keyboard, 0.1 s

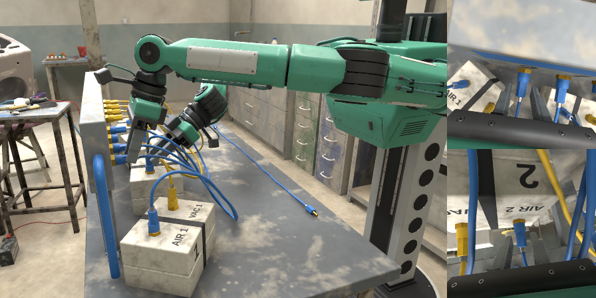R -183 328 788, -71 57 -41, 50 0 -87, 30. L -195 262 649, -32 94 -12, -34 0 94, 31. Base. Camera 1270, 0 36 93, 100 1 0

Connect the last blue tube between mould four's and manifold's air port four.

R> d1 r1 w1 L> r1
